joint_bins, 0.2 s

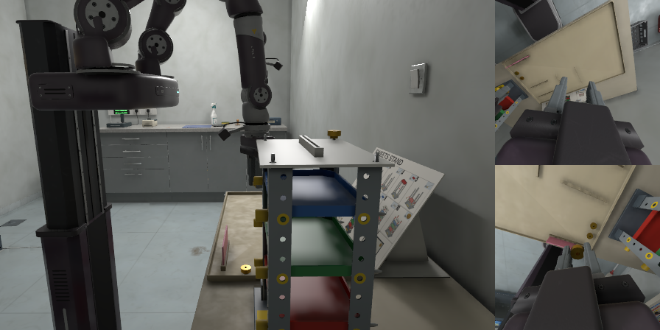R joints -18 43 37 93 -2 6 -10, 384 -83 226, 1 0 -100, 50 -86 1, 26. L joints 19 20 17 113 0 30 126, 386 302 419, 0 0 -100, 57 82 0, 39. Torso joints 982. Base. Camera 368 -927 444, -1 98 -20, 100 1 -1

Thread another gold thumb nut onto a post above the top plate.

130 93 121 153 137 146 86 0 128 128 128 128 128 128 128 106 128 128 128 128
